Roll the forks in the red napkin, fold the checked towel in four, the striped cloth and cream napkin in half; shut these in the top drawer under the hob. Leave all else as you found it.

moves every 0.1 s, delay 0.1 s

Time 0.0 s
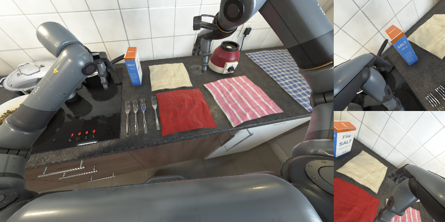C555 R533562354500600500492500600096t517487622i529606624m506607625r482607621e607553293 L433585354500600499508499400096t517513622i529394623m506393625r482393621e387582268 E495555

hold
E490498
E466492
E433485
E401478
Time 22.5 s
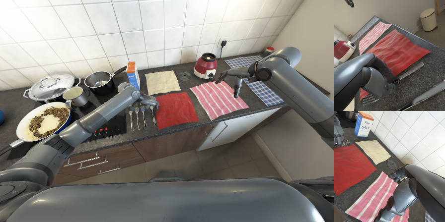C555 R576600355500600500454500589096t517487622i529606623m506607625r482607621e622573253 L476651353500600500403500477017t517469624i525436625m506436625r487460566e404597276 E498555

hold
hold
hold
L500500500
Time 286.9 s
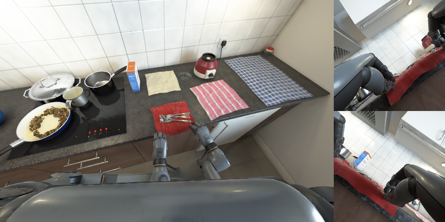C555 R538651325467557575477418552000t517540624i524554625m506555624r487552621e565611197 L493652311495557582503582443000t517461624i524448625m506449625r487448621e413615251 E498555

Rt500503499i500498499m500499500 Lm500502499
Rt501510497i500494498m500498499 Lt500497499i500503499m500501500
Rt501512496i499493498m500498499
R500501500t501507497i500496498m500499499r500502500 L500500501t500499499i500501499m500499500r500499500
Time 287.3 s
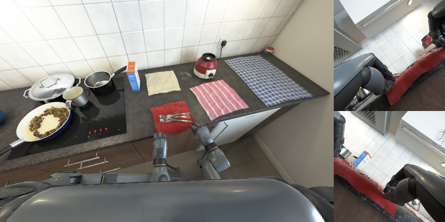C555 R538651325467557575477418552000t517542623i524553625m506552624r487551621e565611197 L493652311495557582503582443000t517460623i524448625m506449624r487448621e413615251 E498555

R500502500t501500499i500500499m500501500r500503500 L499501503t501500500i500498500m500497500r500497500
R501502500t501491501i501510501m500508501r499508500 L499502504t500507500i501489501m500491500r499492500
R501502500t500495501i500503500m500504501r500504500 L499502504t500503500i500496500m500495500r500496500
R500502499t500491501i501507500m500507501r499507500 L499502503t500507500i501493499m500492500r499493500
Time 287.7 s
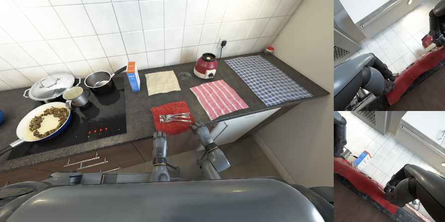C555 R538652325467557575477418552004t517537623i525558625m506558625r486557621e565612197 L493653313495557582503582443005t517464623i525442625m506443624r486442621e413615251 E498555

R500502499t500497500i500501499m500502500r500502500 L499503503t500502500i500499499m500497500r500497500
R500505500t500492500i501507500m500507500r499507500 L499505503t500507500i501493500m500493500r499493500
R500507501t500498500i500501500m500502500r500502500 L500507502t500503500i500497500m500497500r500497500
R499508501t500493500i501506500m500506500r499506500 L500509502t500508500i501493500m500493500r499493500
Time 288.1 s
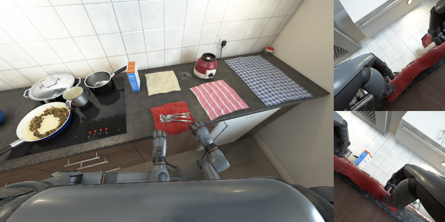C555 R538654325467557575477418552014t517532624i525562625m506562625r486562621e565612198 L492655314495557582503582443014t517468623i525438624m506437624r486437621e413615252 E498555

R499507501t500498500i500502500m500502500r500502500 L500509502t500503500i500497500m500498500r500498500
R499505501t500493500i501507500m500507500r499507500 L500506502t500507500i501493500m500494500r499494500
R499503502t500498500i500502500m500501500r500502500 L499504503t500503500i500497500m500497500r500497500
R499503503t500494500i501506500m500506500r499506500 L499504504t500506500i501494500m500494500r499494500
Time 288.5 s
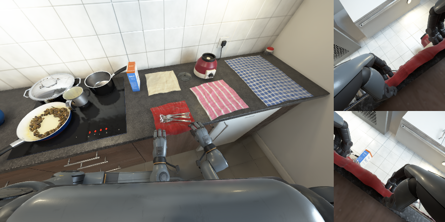C555 R538656326467557575477418552026t517526624i525568625m506568625r486568621e564613200 L492658315495557582503582443028t517475623i526430624m506430624r485431621e414615252 E498555

R499503503t500498500i500502500m500503500r500501500 L499503505t500503500i500497500m500497500r500497500
R499503503t500494500i501506500m500507499r500505500 L499503505t500506500i501494500m500494500r500495500
R499502503t500498500i500502500m500503499r500502500 L499503504t500504500
R499502503t500494500i501505500m500506499r499506500 L500503504t500506500i501494500m500493500r500495500
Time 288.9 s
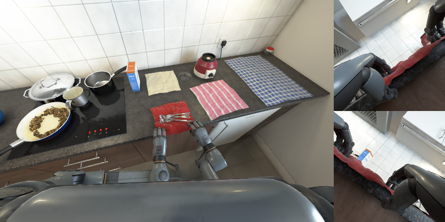C555 R537657327467557575477418552035t517522624i526573625m506574624r485572621e564613200 L492659316495557582503582443039t517480623i526424625m506424624r485427621e415615252 E498555

R499502503t500497500i500503500m500501500r500503500 L500502504
R499502503t500495500i501506500m500503501r500505500 L500502504t500505500i501494500m500495500r500495500
R499501503i500503500 L500502503i500499500m500499500
R499501501 L500501502i500501500m500501500
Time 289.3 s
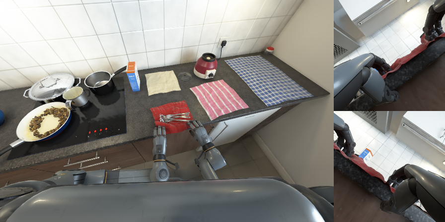C555 R537658328467557575477418552044t517518624i526578625m506577625r485577621e563614201 L492660318495557582503582443050t517485623i527418625m506418624r485421621e415615253 E498555

Lm500502500
Li500502500
Li500502500
Rt500502500i500497500m500497500r500497500 Lt500498500i500503500m500503500r500502500
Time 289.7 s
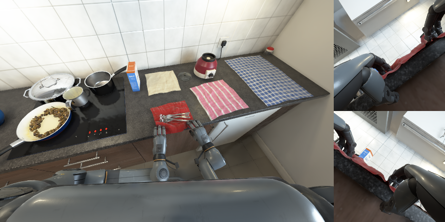C555 R537658328467557575477418552046t517516624i526578625m506578625r485578621e563614202 L492660318495557582503582443051t516486623i527419625m506419624r484420621e415615253 E498555

R500499500t500504500i500499500m500499500r501494500 L500499499t500497500i500502500m500501500r500505500
R501497499t501508499i500496500m500497499 Lt501492500i500504500m500502500
R501497498t500504500i500496500m500495500 L500499498t500497500i500504500m500504500r500502500
R501497498i500498500m500498500r500497500 L500498498t500497500i500503500m500502500r500502500
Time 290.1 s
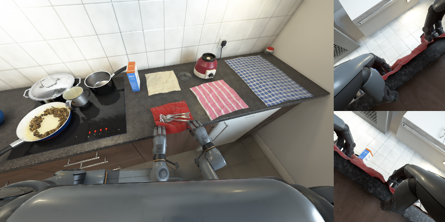C555 R537657328467557575477418552038t517521623i526576625m506576624r485573621e563614201 L492659318495557582503582443046t517483623i527420625m506420625r485424621e415615253 E498555

R501497499t500506499i500496499m500497499r500497500 L500498498t501491499i500506500m500503500r500503500
R501497499t500503500i500496500m500496500r500495500 L500498499t500494500i500504500r500503500
R501498498t500503500i500496500m500495500 L500498499t500494500i500504500m500502500r500503500
R501498498t500502501i500497501r500495500 L499498499t500495499i500504499m500503499r500503500
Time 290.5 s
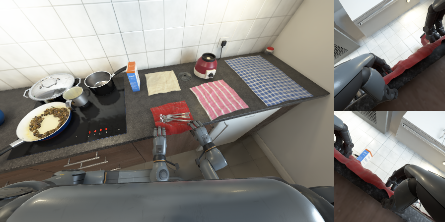C555 R537656327467557575477418552029t517525623i526570624m506571624r486568621e564613200 L492658317495558582503582443038t517479623i526425625m506424625r485427621e415615252 E498555

R501497499t500503500i500496500m500495500 L499496499t500495499i500504499m500503499r500503500
R500496500t500504500i500495500m500495500r500496500 L500494499t500495499m500503500r500503500
R500495499t500504500i499494500m500495500 L501493499e498498504
R500495499m500495500r500496500 L501494499i500501500m500502500r500502500
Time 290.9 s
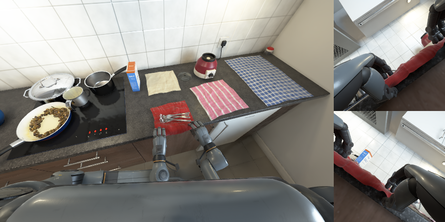C555 R538655327467557575477418552021t517529623i525566625m506565625r486564621e564613200 L492657316495558582503582443030t517475623i526428624m506427624r485430621e414615252 E498555

R500496499t500504500i500495500m500495500 L500494498t500498500i500502500m500502500r500502500
R500496499t500502500i500498500m500499500r500495500 L500494498t500497500
R500497499t500507498i500495499m500498499r500495500 L500495498t500497500i500502500m500502500
R500498499t500504500i500495500m500496500r500497500 L501497498t500496499i500503500m500502500r500502500
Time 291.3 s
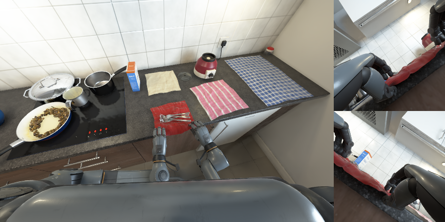C555 R538653326467557575477418552013t517532624i525561625m506561624r486559621e565612198 L492654316495558582503582443026t517472623i526430624m506429624r486432621e413614253 E498555

R500498499 L501498498t500500501i500502501m500504500r500505500
R501498499t500501501i500496500m500496500r500497500 L500498498t500500501i500502501m500504500
R501498499t500503500i499495500m500495500r500494500 L500498498i500503500m500504500r500505500
Rt500504500i499495500m500495500 L500498498t500498500i500505500m500504500r500505500
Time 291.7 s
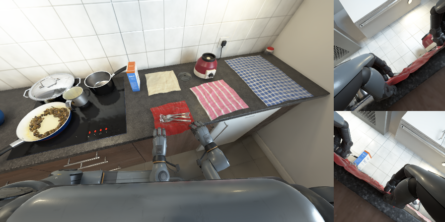C555 R538652326467557575477418552004t517536624i524556625m506557624r487556621e565612198 L492653315495558582503582443021t517471623i525433625m506433624r486437621e413614253 E498555

R500499499t500505500i499494500m500495500r501494500 Lt500497500i500505500m500504500r500505500
Ri499494499m500495500r500495500 Lt500497500i500504500m500504500r500505500
Rt500506500m500495500 Lt500497500i500505500m500504500r500505500
Ri500496499m500497499 Lt500497500i500505500m500504500r500505500
